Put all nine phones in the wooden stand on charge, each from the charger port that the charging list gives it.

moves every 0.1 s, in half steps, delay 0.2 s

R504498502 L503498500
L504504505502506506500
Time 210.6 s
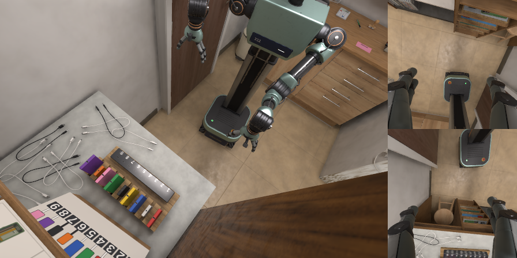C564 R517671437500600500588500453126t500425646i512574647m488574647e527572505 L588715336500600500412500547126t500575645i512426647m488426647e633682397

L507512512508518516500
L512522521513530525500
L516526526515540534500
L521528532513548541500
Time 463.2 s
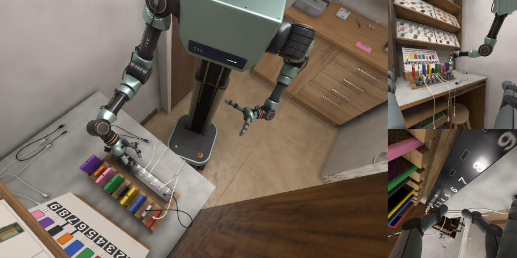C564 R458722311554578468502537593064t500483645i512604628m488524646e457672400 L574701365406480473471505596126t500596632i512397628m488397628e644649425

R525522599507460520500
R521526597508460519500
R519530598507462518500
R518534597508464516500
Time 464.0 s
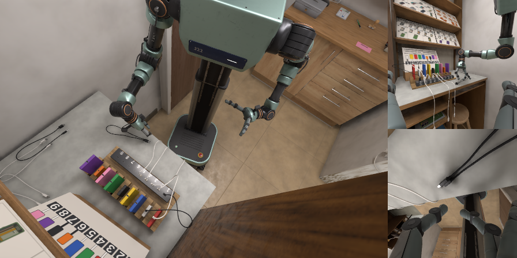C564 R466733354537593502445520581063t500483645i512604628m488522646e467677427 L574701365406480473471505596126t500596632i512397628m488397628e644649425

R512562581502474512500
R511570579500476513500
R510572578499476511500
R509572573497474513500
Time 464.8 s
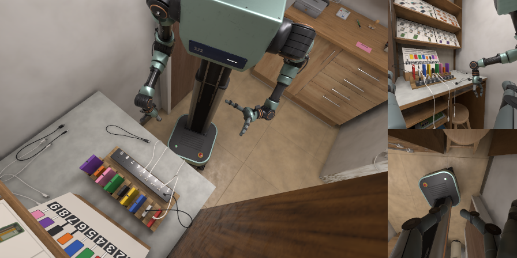C564 R471763390516598514415507551063t500483645i512604628m488522646e483674450 L574701365406480473471505596126t500596632i512397628m488397628e644649425

R506570576503454510500
R504570577506446511500
R505566574508440509500
R505562574508436506500
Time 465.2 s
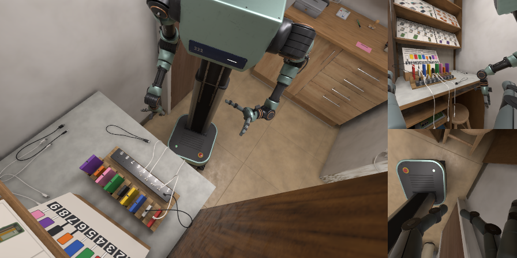C564 R471777405505598518403500526063t500483645i512604628m488522646e490672454 L574701365406480473471505596126t500596632i512397628m488397628e644649425

R503556570510436502500
R502550566511434501500
R500544557512436498500
R501536551510442497500
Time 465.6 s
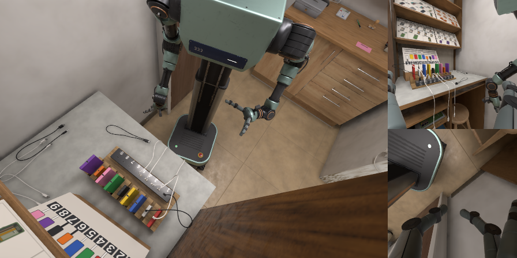C564 R472792423489596524404496473063t500483645i512604628m488522646e494672453 L575701365406480473471505596126t500596632i512397628m488397628e644649425

R499528540509452495500
R497518528507466496500
R497508513504484499500
hold
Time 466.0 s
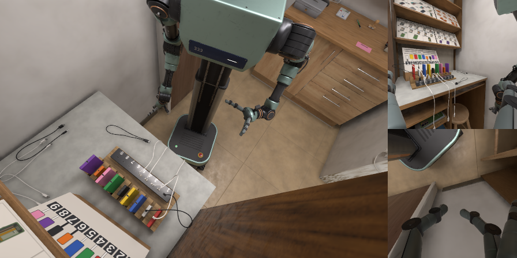C564 R472800433482595525422502437063t500483645i512604628m488522646e495673451 L574701365406480473471505596126t500596632i512397628m488397628e644649425

R500500500500500500500
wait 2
B502505502
B506515505
B511525508
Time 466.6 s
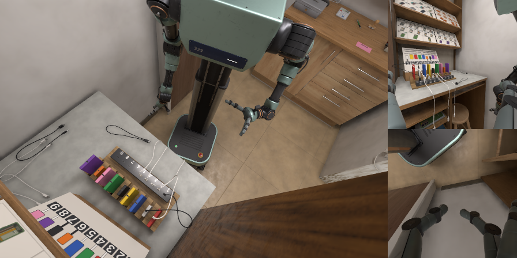C564 R472800434481595525425502433063t500483645i512604628m488522646e495673450 L574701365406480473471505596126t500596632i512397628m488397628e644649425

B515535512
B518544515
B521550516
B523556518
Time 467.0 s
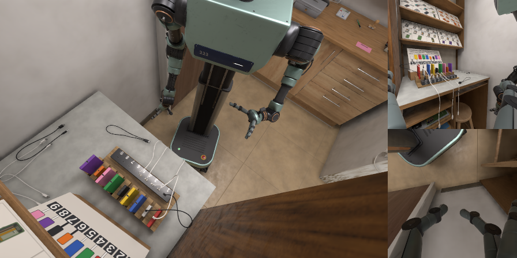C564 R479801426481595524427503432063t500483645i512604628m488522646e502673442 L583701359407480470469505595126t500596632i512397628m488397628e652649420

B525560520
B525561521
R500498500 B525561521
B524558520
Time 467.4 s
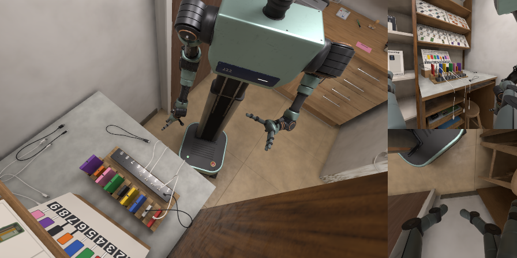C564 R499800405479595523431502428063t500483645i512604628m488522646e520673423 L606701344408480466464505593126t500596632i512397628m488397628e671649409

B522554518
B519547516
B517539513
B513531510
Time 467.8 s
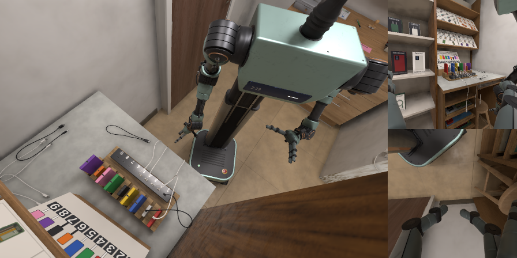C564 R521800384477595522435502424063t500483645i512604628m488522646e541673403 L633701329411480460458504591126t500596632i512397628m488397628e693649399

B509523508
B505511504
hold
hold
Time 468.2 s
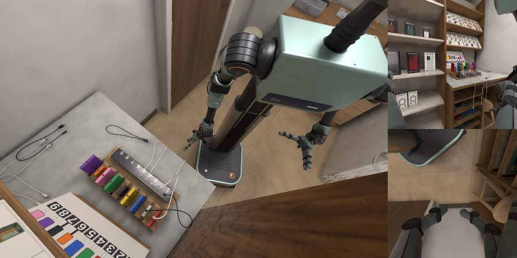C564 R533800373477595522438503422063t500483645i512604628m488522646e553673393 L646701322412480457456505589126t500596632i512397628m488397628e705649394

hold
hold
hold
hold
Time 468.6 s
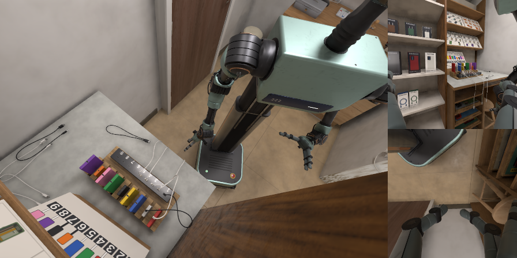C564 R534800372477595521438502422063t500483645i512604628m488522646e554673392 L647701322412480457455505589126t500596632i512397628m488397628e706649393

hold
hold
hold
R490498498501484502500
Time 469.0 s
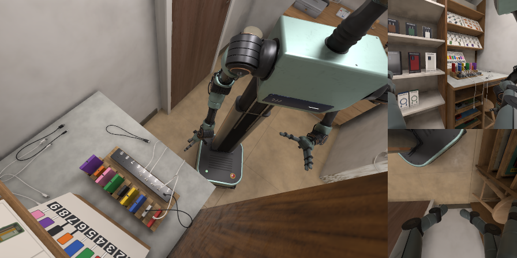C564 R535800372477595521438502422063t500483645i512604628m488522646e554673392 L648701322412480457455505589126t500596632i512397628m488397628e706649393

R481496493503468503500
R470496486504452505500
R461494478505440506500
R456492479508432509500
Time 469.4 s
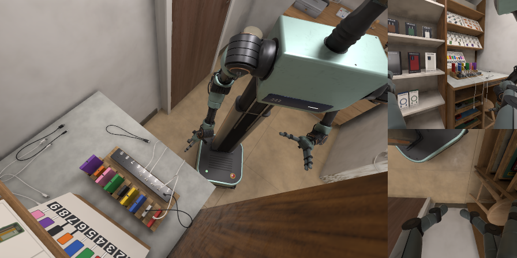C564 R533800372474595520445503417063t500483645i512604628m488522646e554673393 L647701322412480457455505589126t500596632i512397628m488397628e706649393

R456492485510432509500
R458490490512432511500
R461490491512432511500
R465490490515434511500
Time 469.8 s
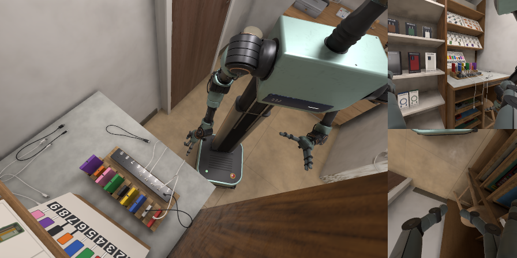C564 R525799368462592510487506401063t500483645i512604628m488522646e552672394 L647701322412480457455505589126t500596632i512397628m488397628e706649393

R463490487515434511500
R454492473516434510500
R446496457516442510500
R435498437511458507500
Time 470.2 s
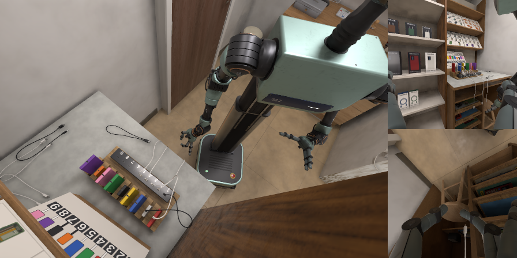C564 R516797365453588498536517408063t500483645i512604628m488522646e550671396 L647701322412480457455505589126t500596632i512397628m488397628e706649393

R431502433505478503500
R444504445501492502500
R460502461
R479500481
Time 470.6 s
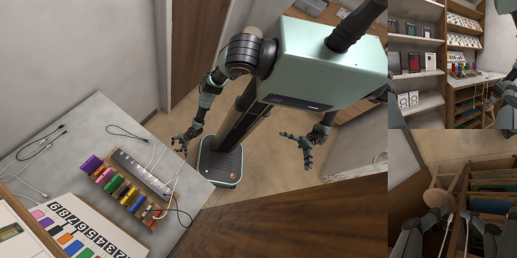C564 R501796353451586487567528431063t500483645i512604628m488522646e543673390 L647701322412480457455505589126t500596632i512397628m488397628e706649393

hold
hold
hold
hold
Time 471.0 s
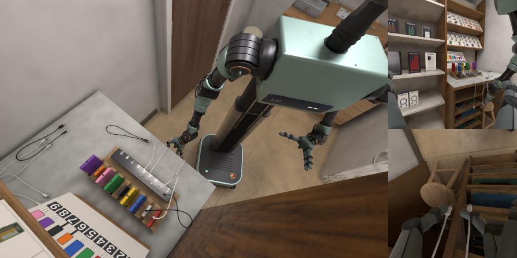C564 R496797348451586487567528432063t500483645i512604628m488522646e539674386 L647701322412480457455505589126t500596632i512397628m488397628e706649393

hold
R500500497
R502502496
hold
hold
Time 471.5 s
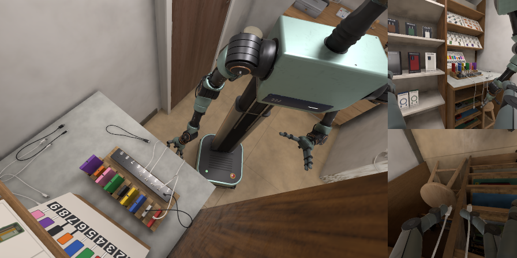C564 R496797348451586487567528431063t500483645i512604628m488522646e539674386 L647701322412480457455505589126t500596632i512397628m488397628e706649393

hold
Rt500508500
hold
hold
hold
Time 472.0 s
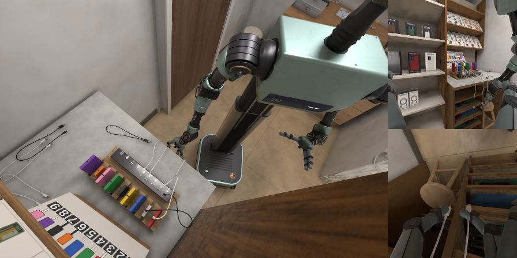C564 R496797348451586487567528431061t500484645i512604628m488522646e540675386 L647701322412480457455505589126t500596632i512397628m488397628e706649393

hold
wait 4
R489496506
R481494511
R485496507
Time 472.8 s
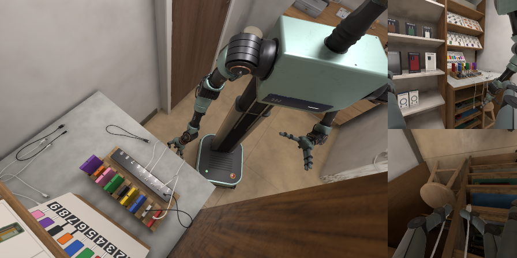C564 R496797348451586487567528431055t500491645i512604628m488522646e540675386 L647701322412480457455505589126t500596632i512397628m488397628e706649393

hold
hold
hold
R493506495500506500500
R484514490499512498500
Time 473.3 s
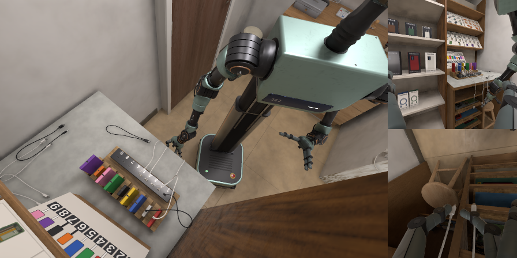C564 R493796349451586487567528431055t500491645i512604628m488522646e538674387 L647701322412480457455505589126t500596632i512397628m488397628e706649393

R480512491499510498500
R479508494
R481506495
R483506496
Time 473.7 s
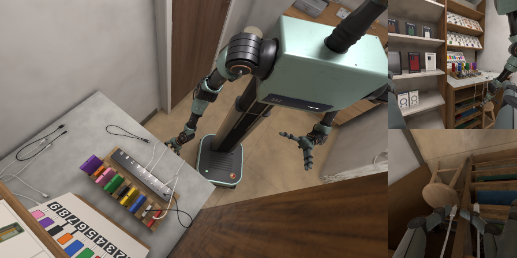C564 R491798348450586489563527427055t500491645i512604628m488522646e536675382 L647701322412480457455505589126t500596632i512397628m488397628e706649393

R490504498
hold
hold
hold
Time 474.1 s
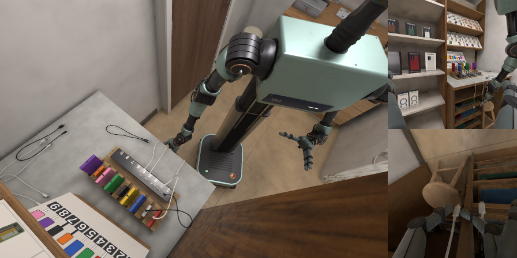C564 R487800347451586489563527427055t500491645i512604628m488522646e535676378 L647701322412480457455505589126t500596632i512397628m488397628e706649393

Rm500488499
hold
Rm500488499
Rm500491498
Rm500493498
